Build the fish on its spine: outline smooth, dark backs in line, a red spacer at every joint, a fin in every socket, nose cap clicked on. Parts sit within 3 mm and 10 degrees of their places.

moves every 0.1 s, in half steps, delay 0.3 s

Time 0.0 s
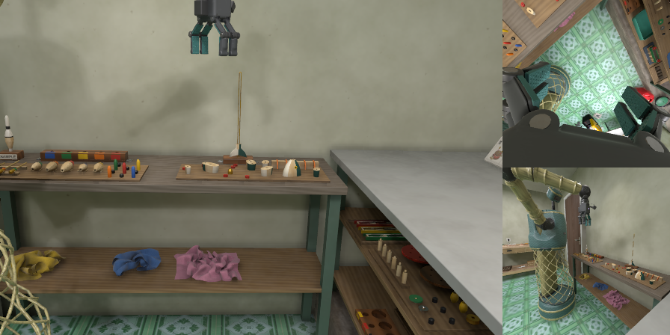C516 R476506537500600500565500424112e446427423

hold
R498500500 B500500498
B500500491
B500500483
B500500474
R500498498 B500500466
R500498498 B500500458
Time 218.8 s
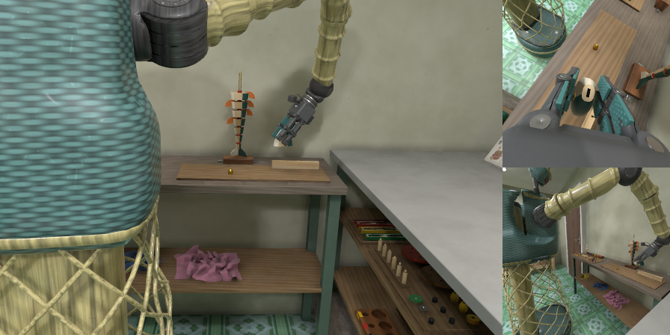C516 R529575632440578482472501596035e553449555

R454412540500508500500e468452502
R454412540500508500500e470456500
R454414540500508500500e470458500
R454414540500508500500e468460500
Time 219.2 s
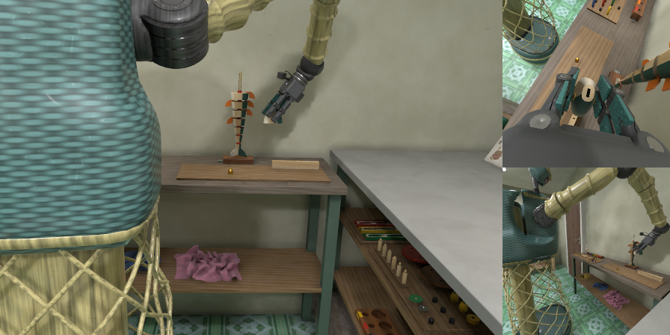C516 R519556641439578485478501597035e547438555

R454414540500508500500e468462502
R453414540500508502500e466464502
R453412540500508502500
R454414540500508500500
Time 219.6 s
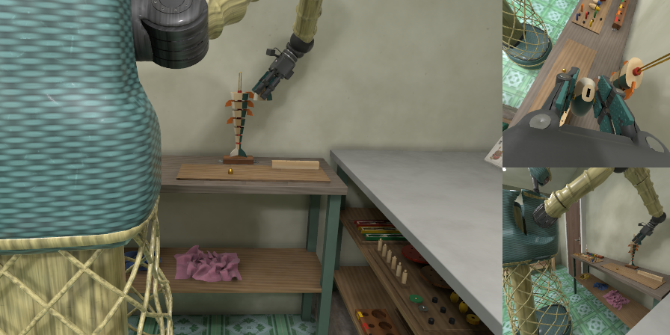C516 R510537650438578489484501599035e540429555

R454416540500508500500
R453426540500508500500
R454440540500506500500
R463462531502504500500
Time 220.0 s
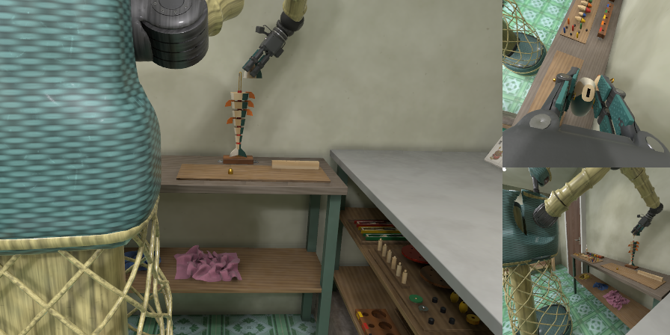C516 R500518659437578493490501599035e532421556

R474482521502504502500
R487492512
hold
hold
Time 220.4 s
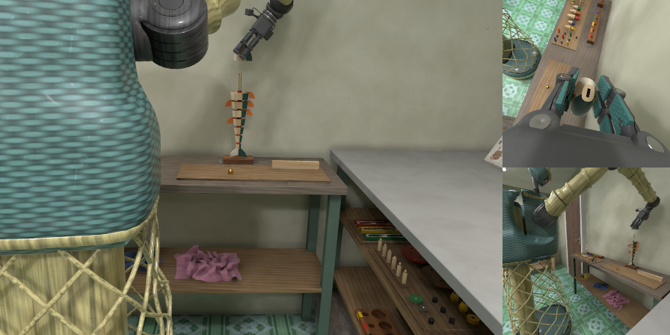C516 R491505667438578496494501600035e525417558

hold
hold
hold
R500514498
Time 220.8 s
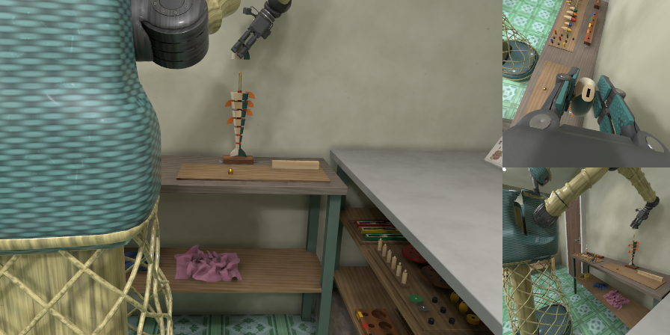C516 R489504669437577497496501600035e524417559

R500528498
R498536500498500500500
R498538500
R498536500e495510511
R498528500e495508509
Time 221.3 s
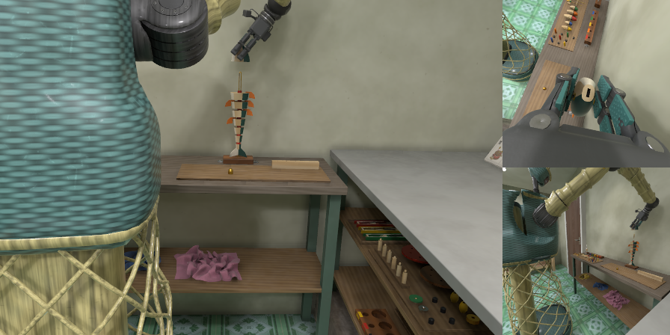C516 R489507669437577497496501600035e524418559

R498520498
R500516498
R500508498
hold
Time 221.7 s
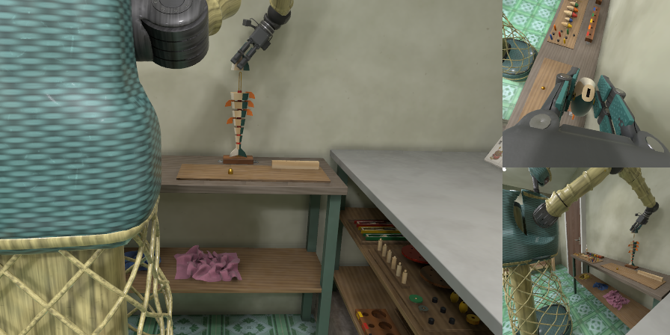C516 R489515669437577496496501600035e524421562

hold
hold
hold
R500520500
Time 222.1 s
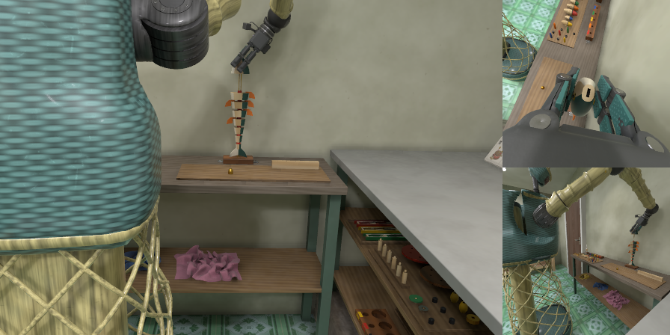C516 R489518669437577496496501600035e524422562

R500544500
R498560500
R498562500
R500550498
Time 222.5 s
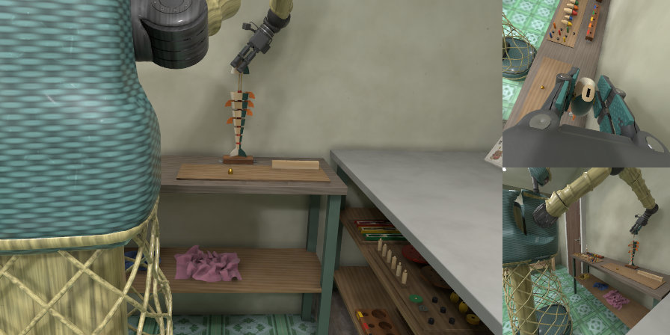C516 R489519669437577496496501600035e524423563

R500530498502500498514
R498512498
R498502500500500500500
hold
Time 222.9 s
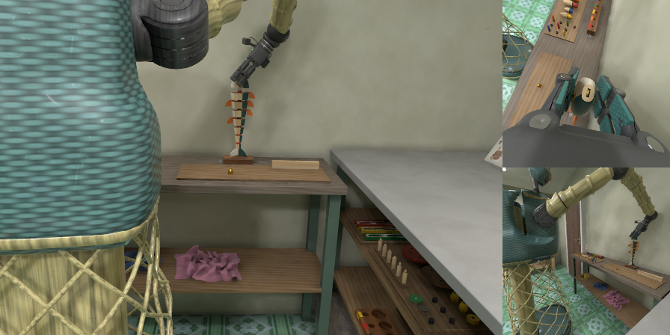C516 R489532669437577496496502600035e526429566

hold
hold
hold
hold
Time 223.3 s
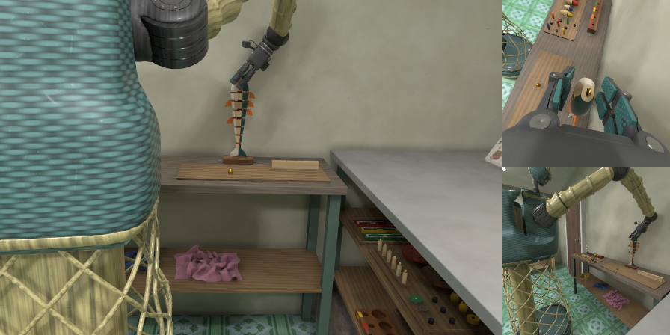C516 R489534669437577496495501600049e526430567

hold
R520494500
R544486501
R570478499500502498500
R584478494502504496492e524496481
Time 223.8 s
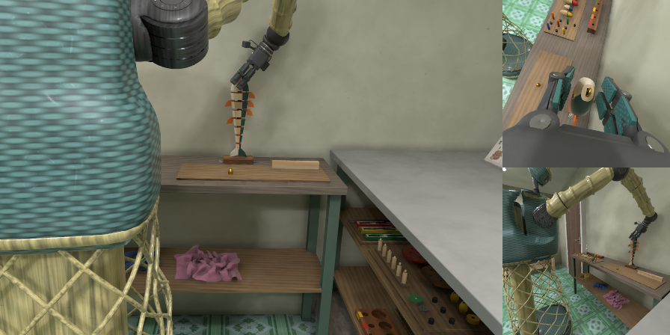C516 R489534669437577496495501600049e526430567

R569490469501510492500e524474465
R544506446501520488485e520450449
R516522430500526484500
R495536422498528480497
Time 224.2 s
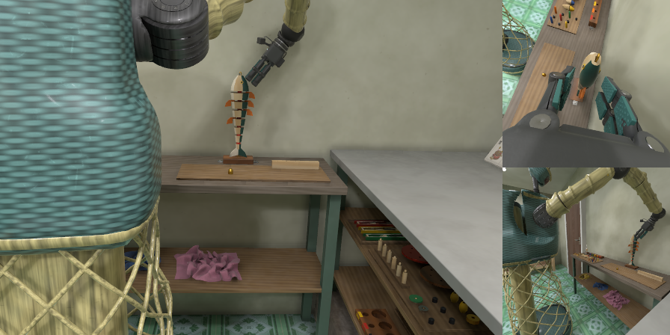C516 R506530668438579498498501600045e531430564

R483550430495530478500
R477560440495530478500
R474572451493530479500
R471578457494530481500
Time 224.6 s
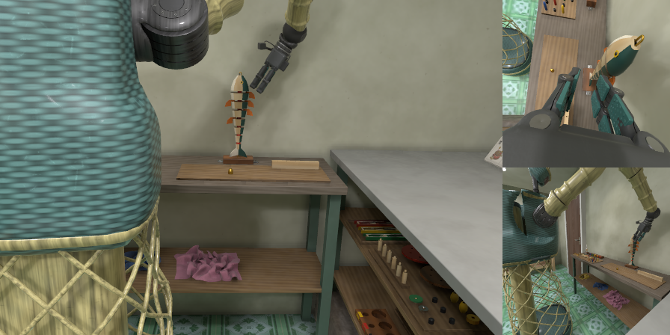C516 R508536653449586509518501598032e533418552

R469582461492530481500e422486542
R469582461492530481500e412494551
R467582462490530481500e408504556
R467582462490530483500e404514558
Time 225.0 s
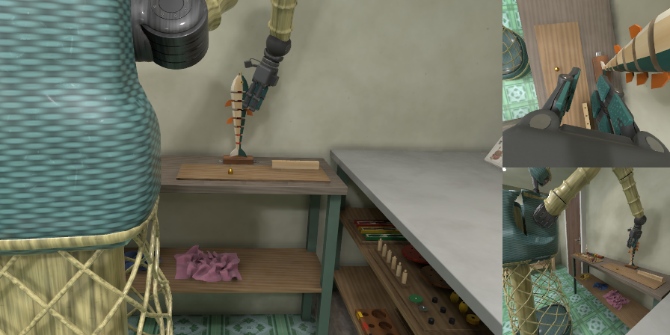C516 R503553642466593515541501591032e522410553

R469582461488530483500e401522560
R469582459486530484500e399532561
R467582460486530486500e396540559
R467582460486530486500
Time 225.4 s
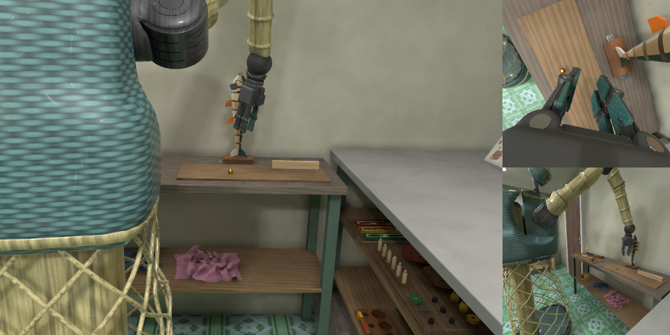C516 R497569635480597514559500581032e503411565

R472572465488526487500
R476562471489524491500
R483544478491518493500
R488528485493510495500
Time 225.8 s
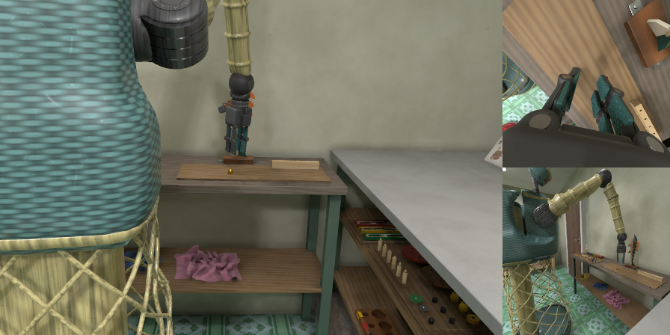C516 R489589625495600506578500563032e481419578

R493512493
R498502496500502500500
hold
hold
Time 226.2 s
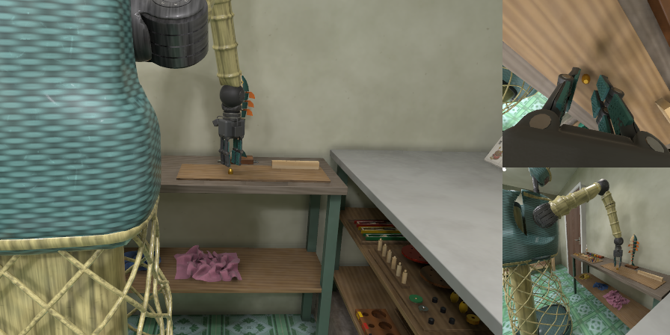C516 R486598621500600500584500554032e467428584

R500518502
R502536502
R502540500
R502530500
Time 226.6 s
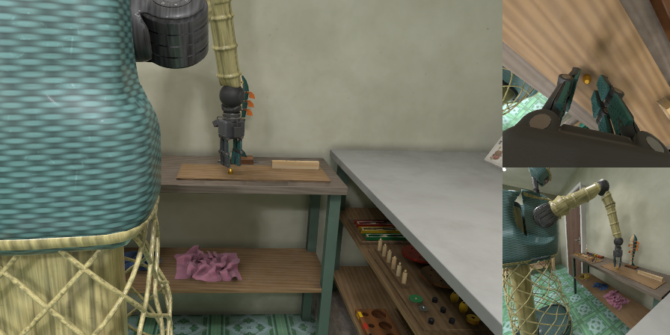C516 R486599621500600500585500553032e467428585

R500514498
hold
R498500500500500500490
R498500500500500500468
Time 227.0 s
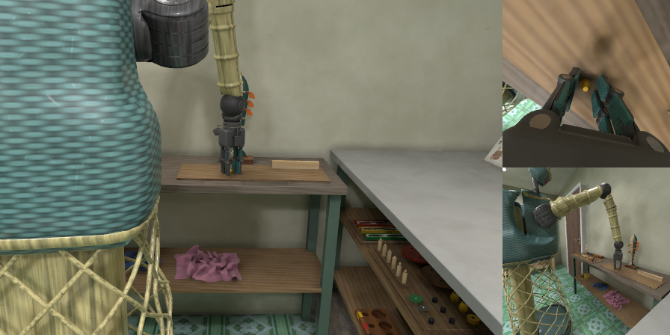C516 R487606621500600500585500553032e469434588

R500500500
hold
hold
hold
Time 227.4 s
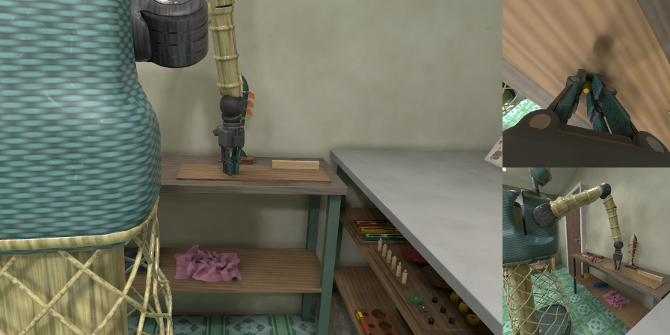C516 R486607621500600500585500553014e469435588

R498476500
R498452502
R501428506e473446473
R502412514
R503404528
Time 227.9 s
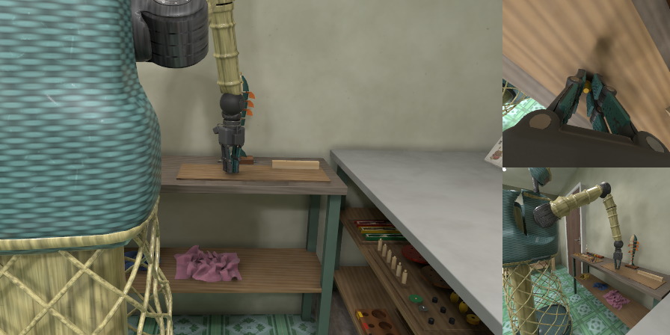C516 R486603621500600500585500553014e469433587

R507404537
R507404541
R507404541
R507402543e468460468
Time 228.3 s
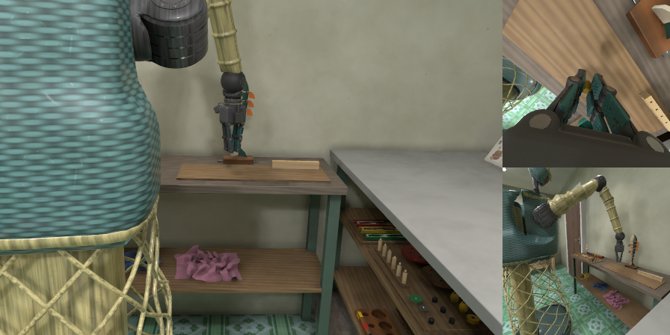C516 R487587624500600501585500553014e463420580

R506402546
R506404546
R507406543
R509404543e483474474
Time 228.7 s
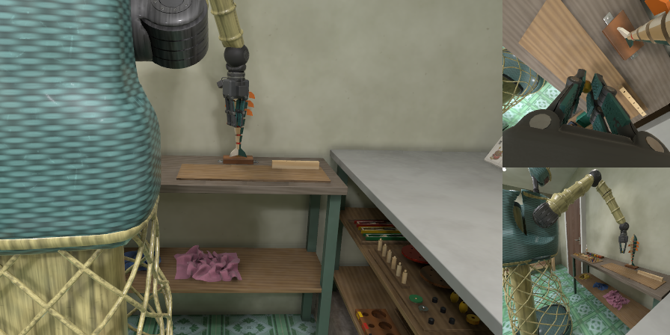C516 R489562635500600500585500553014e457409572

R507404543e483478478
R505402544e489480479
R505404544e494484483
R506406548
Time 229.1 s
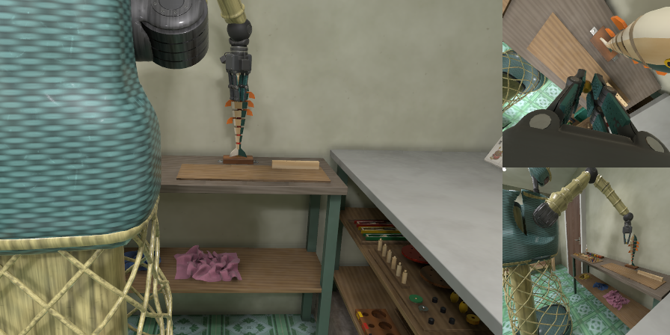C516 R491541645500600500585500553014e453402566

R506414552
R504434564
R503456572
R501480558
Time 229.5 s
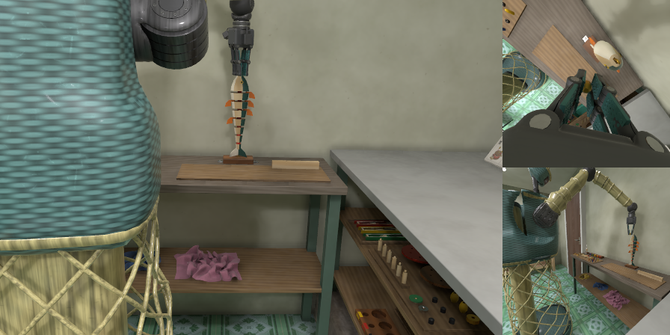C516 R492519655500600500585500553014e452399562

R501494540e503522522
R500498516
hold
hold
